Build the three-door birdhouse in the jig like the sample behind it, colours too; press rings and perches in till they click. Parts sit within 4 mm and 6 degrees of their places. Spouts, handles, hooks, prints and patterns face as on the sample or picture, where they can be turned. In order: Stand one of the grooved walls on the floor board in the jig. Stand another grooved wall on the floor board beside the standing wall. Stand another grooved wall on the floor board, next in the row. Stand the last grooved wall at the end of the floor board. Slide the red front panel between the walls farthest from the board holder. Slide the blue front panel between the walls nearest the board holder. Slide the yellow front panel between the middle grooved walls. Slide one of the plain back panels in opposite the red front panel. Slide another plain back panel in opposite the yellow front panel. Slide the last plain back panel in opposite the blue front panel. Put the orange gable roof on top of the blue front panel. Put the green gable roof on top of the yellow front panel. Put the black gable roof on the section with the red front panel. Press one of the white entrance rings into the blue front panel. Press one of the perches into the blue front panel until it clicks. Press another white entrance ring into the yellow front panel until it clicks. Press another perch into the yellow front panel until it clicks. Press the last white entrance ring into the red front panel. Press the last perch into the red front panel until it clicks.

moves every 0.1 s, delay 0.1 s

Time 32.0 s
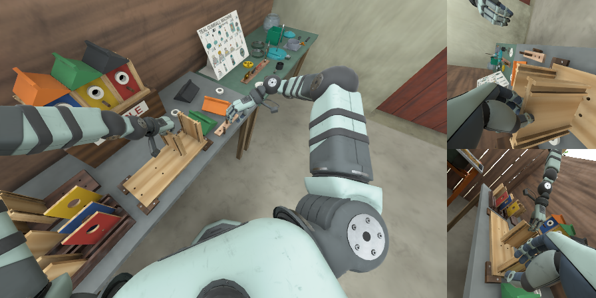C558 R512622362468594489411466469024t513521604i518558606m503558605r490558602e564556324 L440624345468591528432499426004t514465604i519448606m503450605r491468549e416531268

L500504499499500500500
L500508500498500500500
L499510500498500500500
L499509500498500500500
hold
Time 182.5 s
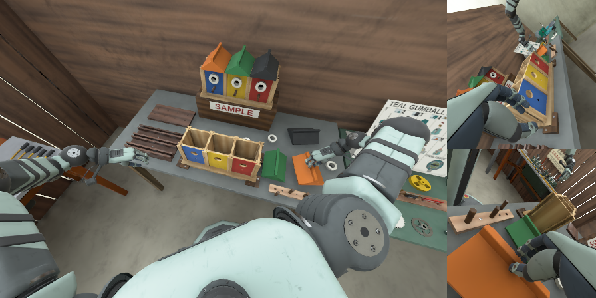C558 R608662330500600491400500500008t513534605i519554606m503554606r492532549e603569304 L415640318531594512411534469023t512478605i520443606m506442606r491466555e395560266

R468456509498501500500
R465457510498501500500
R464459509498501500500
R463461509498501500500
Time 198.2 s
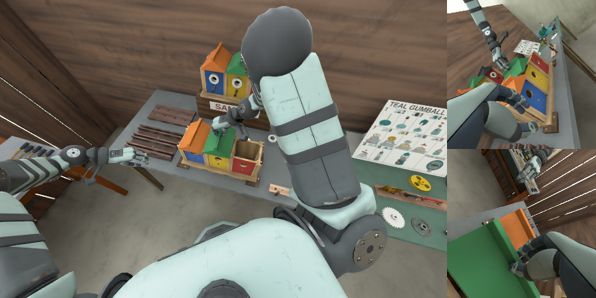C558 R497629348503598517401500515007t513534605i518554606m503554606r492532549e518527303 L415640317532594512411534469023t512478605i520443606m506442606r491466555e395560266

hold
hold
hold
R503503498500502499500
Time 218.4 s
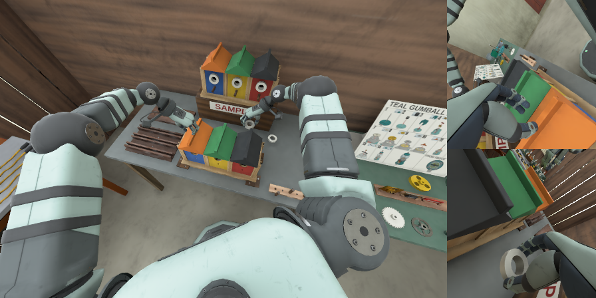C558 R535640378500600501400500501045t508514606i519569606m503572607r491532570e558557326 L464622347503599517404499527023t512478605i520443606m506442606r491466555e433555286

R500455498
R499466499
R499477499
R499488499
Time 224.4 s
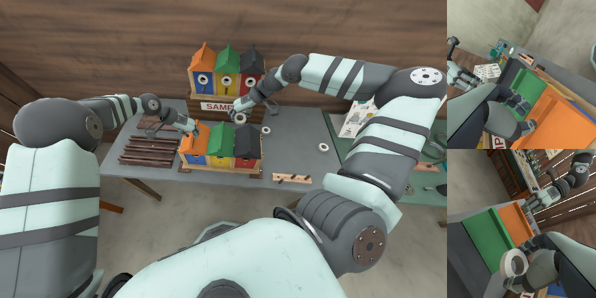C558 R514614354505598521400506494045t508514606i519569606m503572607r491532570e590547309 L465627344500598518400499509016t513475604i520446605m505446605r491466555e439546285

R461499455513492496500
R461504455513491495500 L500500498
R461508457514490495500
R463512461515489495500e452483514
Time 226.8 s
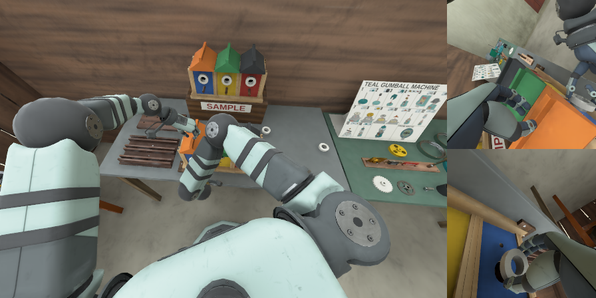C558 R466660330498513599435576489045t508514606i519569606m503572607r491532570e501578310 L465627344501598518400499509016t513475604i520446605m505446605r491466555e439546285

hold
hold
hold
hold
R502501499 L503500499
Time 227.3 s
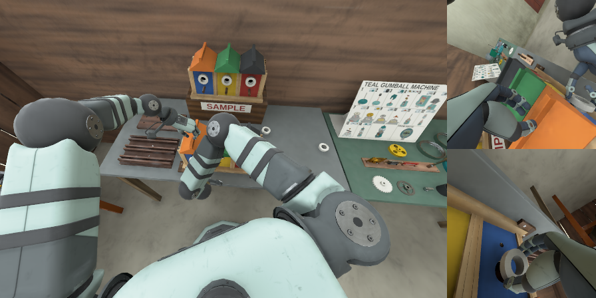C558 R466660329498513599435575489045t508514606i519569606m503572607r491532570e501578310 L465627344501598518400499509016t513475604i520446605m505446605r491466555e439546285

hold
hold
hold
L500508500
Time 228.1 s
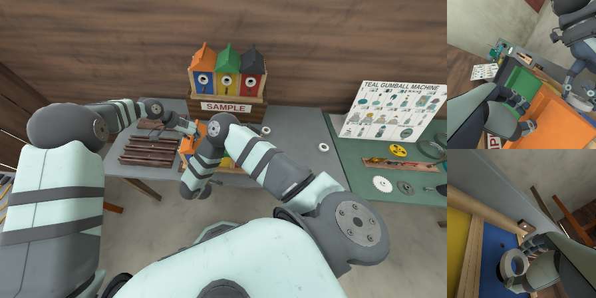C558 R467661329498513599435575488045t508514606i519569606m503572607r491532570e501578310 L465633344502599517400500509016t513475604i520446605m505446605r491466555e439550286

R501500499 L500510498
L500509498
L500509498
L498510497500499501500
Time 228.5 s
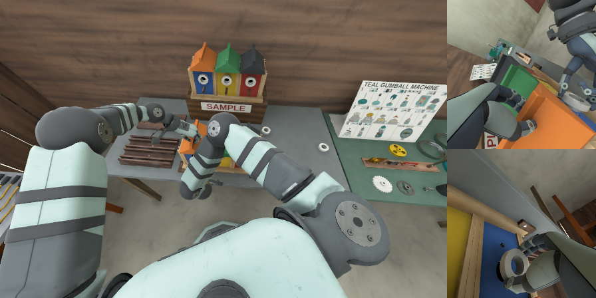C558 R467660330498513599435575489045t508514606i519569606m503572607r491532570e501578311 L465636344502598518400500509017t513475604i520446605m505446605r491466555e439552287

L497511497t500499500i500499500
L497511498t501493498i500503499m500503499r500500499
L498511498i500503500r500500498
Lr500500497
Lt501493499
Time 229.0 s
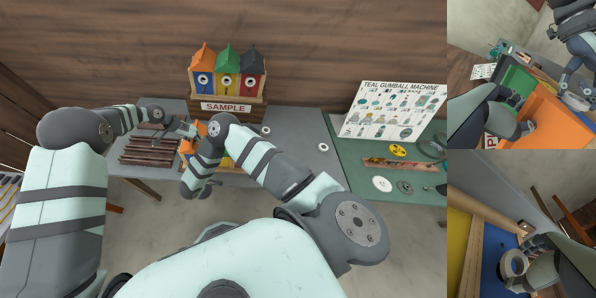C558 R467661330498513599435575489045t508514606i519569606m503572607r491532570e501578311 L465636344502598518400500509017t512475604i519445605m505446605r491466554e439552287

R500501501
R499501504501498500500e503498503
R500502508503496501500e505498506
Re505499505
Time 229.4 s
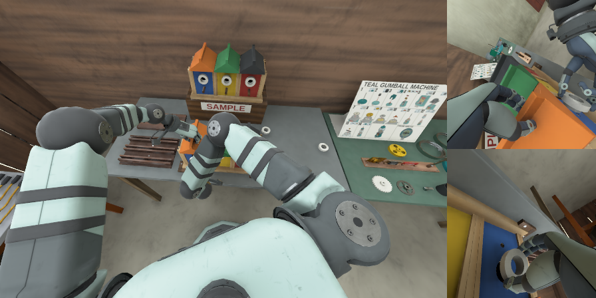C558 R466660331496512599435575488045t508514606i519569606m503572607r491532570e502578312 L465636344502598518400500509017t512475604i519445605m505446605r491466552e439552287

R500501503
Lr500500499
hold
hold
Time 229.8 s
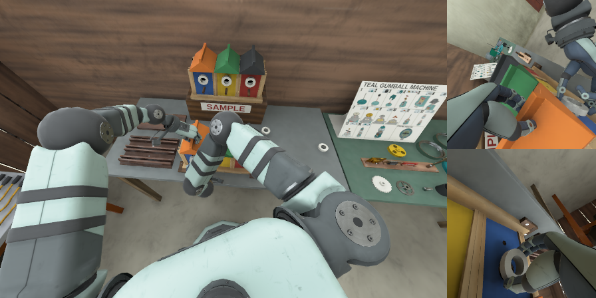C558 R466661332494510599435575488045t508514606i519569606m503572607r491532570e502578313 L465636344502598518400500508017t512475604i519445605m505446605r491466551e439552288

hold
hold
R499501500 Lr500499499
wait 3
R500501503500499500500e503498503
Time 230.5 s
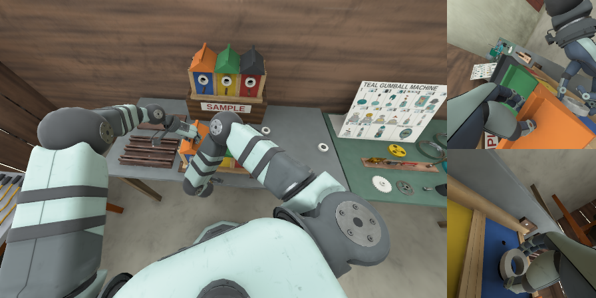C558 R466661332494510599435575488045t508514606i519569606m503572607r491532570e502578313 L465636344502598518400500508017t512475604i519445605m505446605r491465550e439552288

R500501506e506497505
R502499505e508498506
R502498502e509501506
R501501500503503500500e504516502
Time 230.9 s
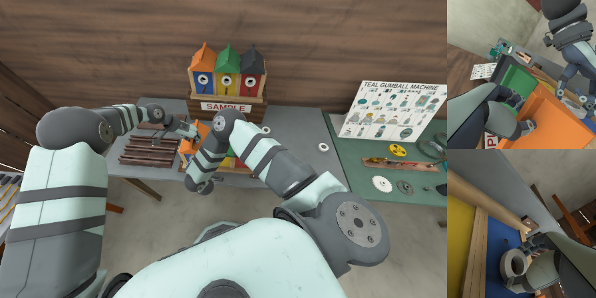C558 R466660334493511599435575488045t508514606i519569606m503572607r491532570e505577315 L465636344502598518400500509017t512475604i519445605m505446605r491465550e439552287

R499503501507506499500
R498505500509507499500e486531486
R498506500508507499500e464511467
R497503502506505500500e466498470
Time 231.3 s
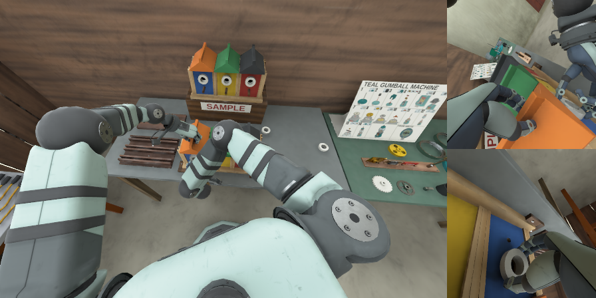C558 R466661334502500600436577501045t508513606i519569606m503572607r491532570e498586308 L465636344502598518400500508017t512475604i519445605m505446605r491465550e439552287

R498500505
hold
R501501504
hold
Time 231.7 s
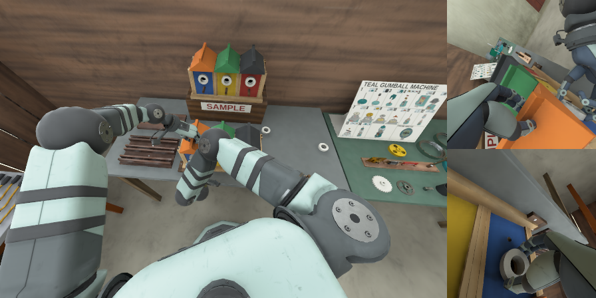C558 R466661335504498600435576504045t508513605i519569606m503572606r491532570e495585305 L465636344502598518400500508016t512475604i519445605m505446605r491465550e439552288

hold
R500501500
R500501497
R499501496500500500500
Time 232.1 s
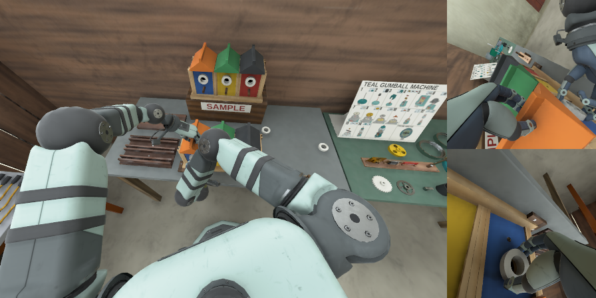C558 R466661334504498600435576505045t508513605i519569606m503572607r491532570e495586304 L465636344502598518400500508016t512475604i519445605m505446605r491465550e439552287

R499501495 Lr500500499
R499502496500499500500
R500502498
hold
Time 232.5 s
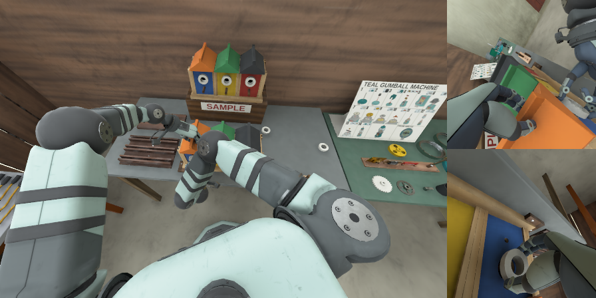C558 R466661332504498600435576504045t508513605i519569606m503572607r491532570e494586303 L465636344502598518400500508016t512475604i519445605m505446605r491465550e439552287

hold
hold
R501501500495498500500e509491511
R502500500491495500500e518482520
R503498501490494501500e521476524
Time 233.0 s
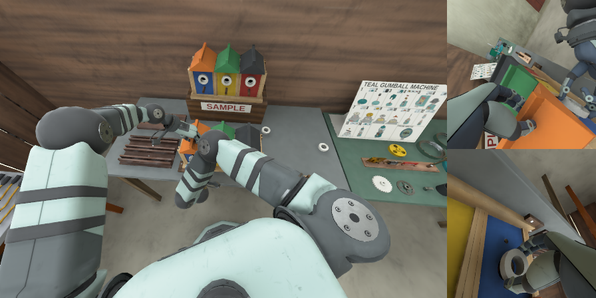C558 R466661333502502600435576500045t508513605i519569606m503572607r491532570e498583308 L465636344502598518400500508016t512475604i519445605m505446605r491465550e439552288

R502499500492494501500e519480519
R500499500495496500500
hold
R500501500
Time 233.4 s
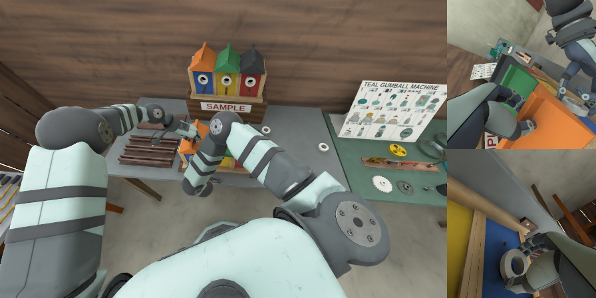C558 R466660332495512599435575488045t508513605i519569606m503572607r491532570e502576313 L465636344502598518400500509016t512475604i519445605m505446605r491465550e439552287

hold
hold
R500501502e503500503
R500501504e507501506
R501500504e510502507
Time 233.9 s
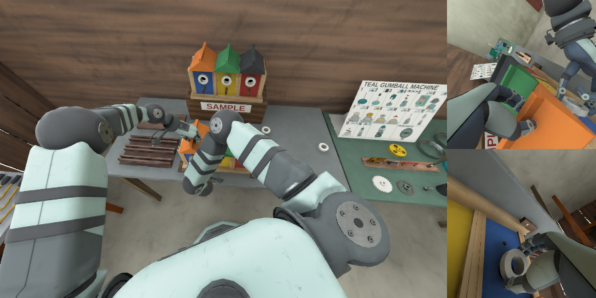C558 R466661333495512599436575488045t508513605i519569606m503572607r491532570e504577314 L465636344502598518400500508016t512475604i519445605m505446605r491465550e439552287

R502499502500501501500e509504506
R501501501503503500500
R499503501507506499500
R497505500509507499500e484530482
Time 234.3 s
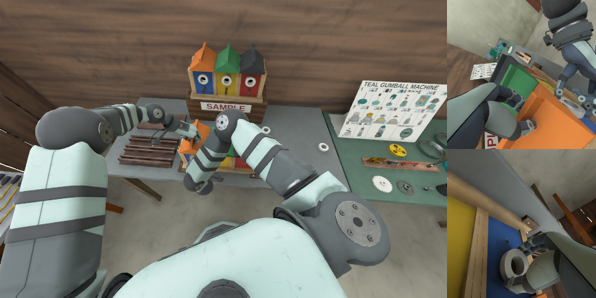C558 R467660334498509600435576492045t508513605i519569606m503572607r491532570e505583314 L465636344502598518400500508016t512475604i519445605m505446605r491465550e439552287

R498505500508507499500e464510465
R498503502506505500500e468498471
R498500505
hold
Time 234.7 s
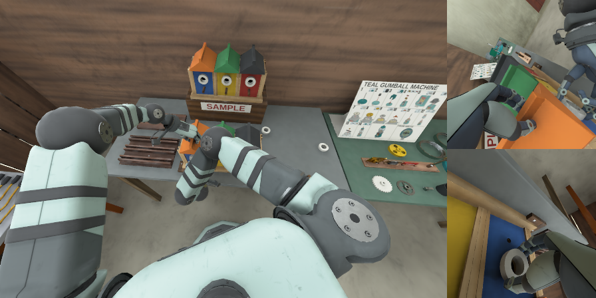C558 R466661335506498600435576505045t508513605i519569606m503572607r491532570e495585305 L465636344502598518400500508016t512474604i519445605m505446605r491465550e439552288

hold
hold
hold
R501501504e505500506
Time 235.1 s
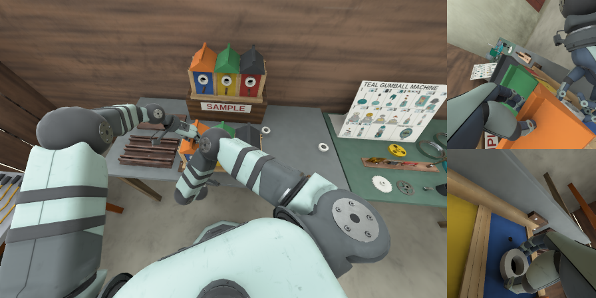C558 R466661335506499600435576505045t508513605i519569606m503572607r491532570e495585305 L465636344502598518400500508016t512475604i519445605m505446605r491465550e439552287

R502500508e509499510
R502500510e510498511
R503500511e509498509
R503500511
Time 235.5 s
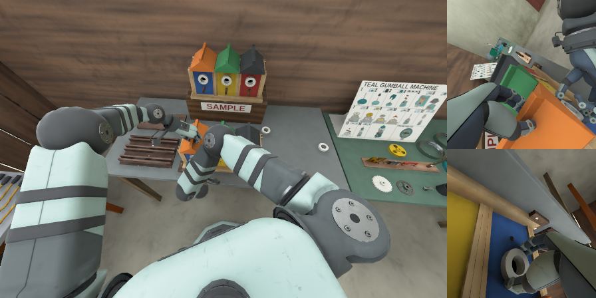C558 R466661337506499600435576504044t507514605i519569606m503572606r491532570e498585309 L465636345502598519400500508016t511475604i519445605m505447605r491465550e439552288

L498511498
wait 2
R501500506500500500500
R500501503e505502504
R500501503
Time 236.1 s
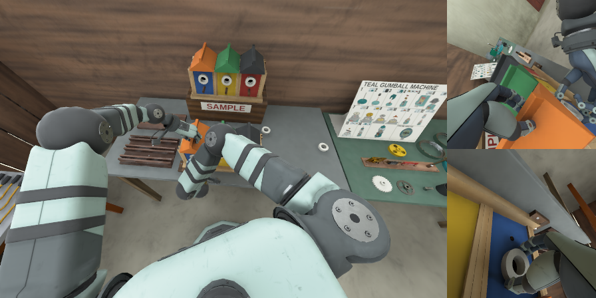C558 R466661337505499600435576504044t507514605i519569606m503572606r491532570e499586309 L465636345502598519400500508016t511475604i519445605m505447604r491465550e439552288

hold
hold
Rt509520497r500500504
Rt511519497r499505507
Rt512519497r499505507
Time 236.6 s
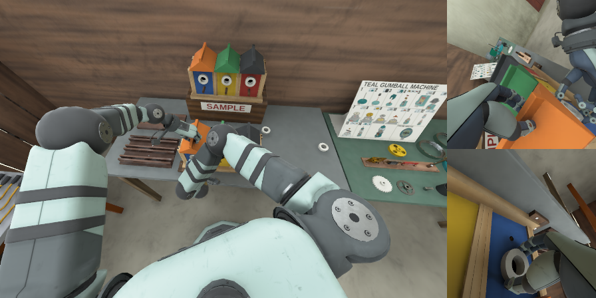C558 R466661337505499600435576504045t509513605i519569606m503572607r491532573e500586309 L465636344502598518400500508016t511475604i519445605m505447604r491465550e439552288

Rr500506507
Rt506520497m500493499r500505506
Rt501520497r500504505
Rt498520496r500503504
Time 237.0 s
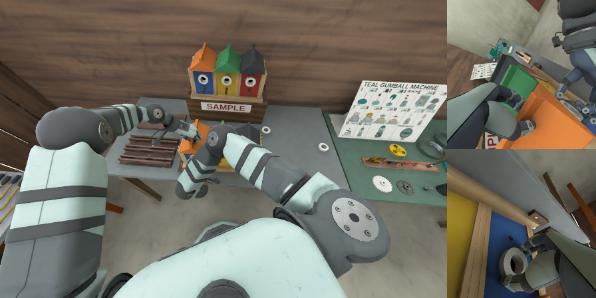C558 R466661337505499600435576504045t514513606i518570606m503571606r491540581e500586309 L465636344502598518400500508016t511475604i519445605m505447604r491465550e439552288

Rt496521496i500487499r500502504
hold
hold
hold
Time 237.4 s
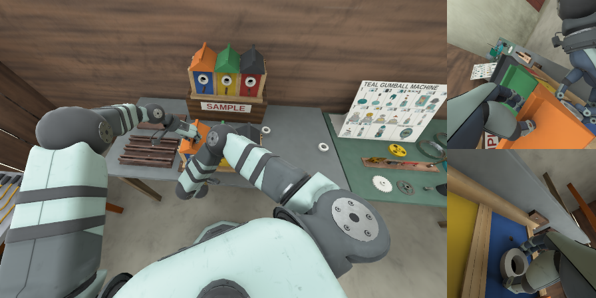C558 R466661337506499600435576504045t509514605i519569606m503572606r491542586e500586309 L465636344502598518400500508016t511475604i519445605m505447604r491465550e439552288

Rt504497500i500505500m500501500r500501503
Rt507485499i500509500m500502500
Rt511482498i500511499m500502500r500501503
Rt511484497i500505499r500502503
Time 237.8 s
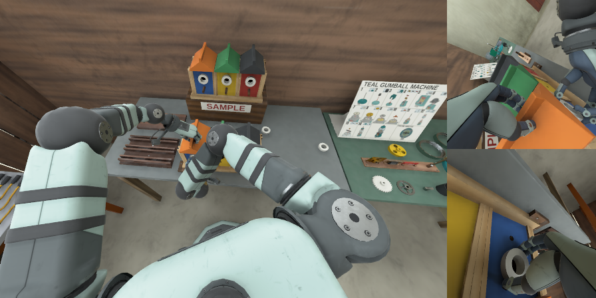C558 R466661337506499600435576504055t512507605i519576607m503573606r491543589e500586309 L465636344502598518400500508016t511475604i519445605m505447604r491465550e439552287

Rt507489497i500498500m500500501r500502503
Rt496501500i500495500m500499500r500502503
Rt492508502m500498501r499502503
Rt492510502i500498500m500497500r499502503
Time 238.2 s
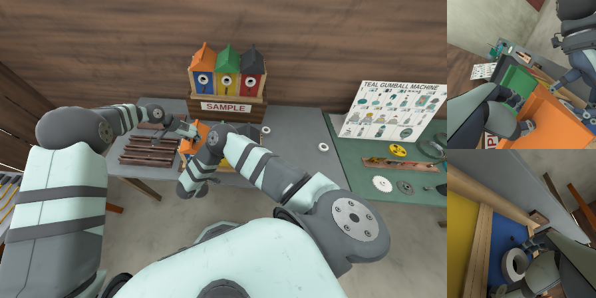C558 R466661337505499600435576504066t517496603i519575606m503574606r491545593e500586309 L465636344502598518400500508016t511475604i519445605m505447604r491465550e439552287

Rr500502503
Rm501496500r500502503
Rt499504500
Rm501497500r500503503
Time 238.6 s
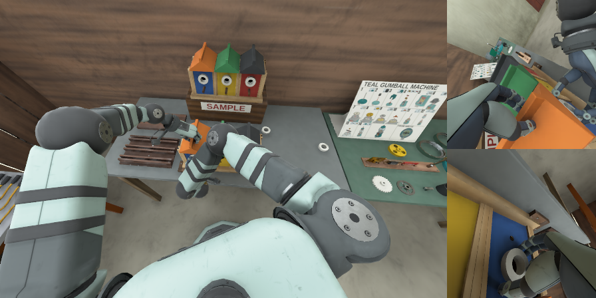C558 R466661337505499600435576504055t511505605i519574606m504572607r490546595e500586309 L465636344502598518400500508016t511475604i519445605m505447604r491465550e439552288

R501501502m501498500r500504503
R499501498498503500500t499501500m500499499r500505504
R497500494496506500500m499500499r499506504
R496500492496507500500m498500499r499508504e491499492
R496501492496506500500m498501499r498508503e486493488
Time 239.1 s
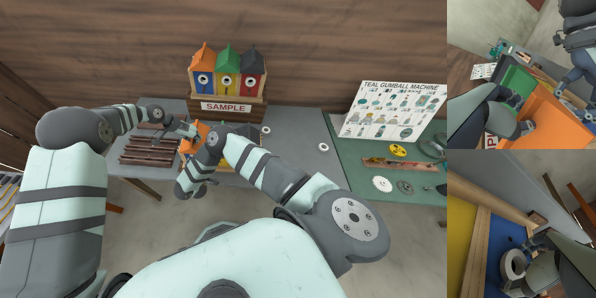C558 R466661335511503599435576505054t510507605i519574606m503572606r490550598e498586307 L465636344502598518400500508016t511475604i519445605m505447604r491465550e439552287

R497501494m499501500r499504503e489494490
Ri499501500m501501500r500500502
Rm501501500
hold
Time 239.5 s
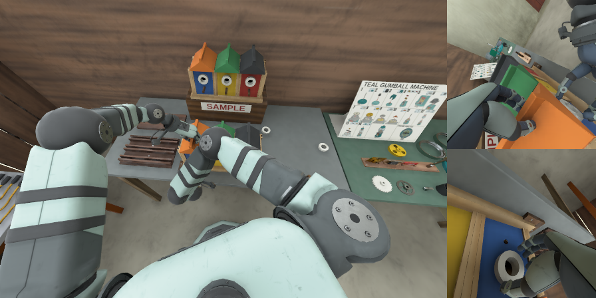C558 R465661333514505599436576505055t510507605i518575606m503573606r489555602e495585305 L465636344502598518400500508016t511475604i519445605m505447604r491465550e439552287

Rt502506500i500495500m501494500
Rt502513500i500488500m500491500
Ri500488500m500491500
Ri500492499m500491499
